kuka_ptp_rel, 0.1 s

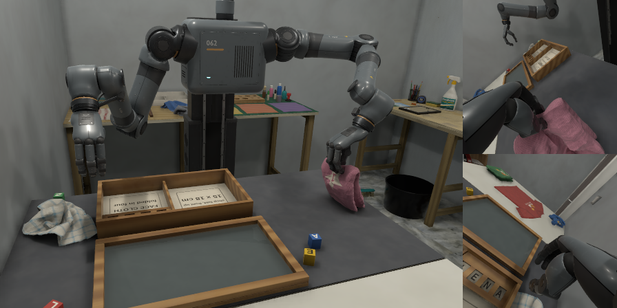R joints -6 20 26 129 33 -93 -8, 437 -438 198, -1 1 -100, 100 0 -1, 30, tips 17 24 124, 26 70 125, 6 70 125, -15 70 121. L joints 39 87 -56 117 116 -52 -65, 452 251 136, 1 2 -100, -1 100 2, 0, tips 15 -36 124, 24 -52 125, 6 -53 125, -13 -48 121. Torso joints 728. Base. Camera 1278 -391 541, -88 31 -36, 32 95 4

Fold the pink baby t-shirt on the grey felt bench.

R: PTP_REL {A1 0.51, A2 0.41, A3 0.30, A4 0.24, A5 0.35, A6 -0.84, A7 0.35}
L: PTP_REL {A1 3.34, A2 2.45, A3 -1.76, A4 0.92, A5 3.60, A6 0.27, A7 -0.30}
SET_torso({t1 -5.5})
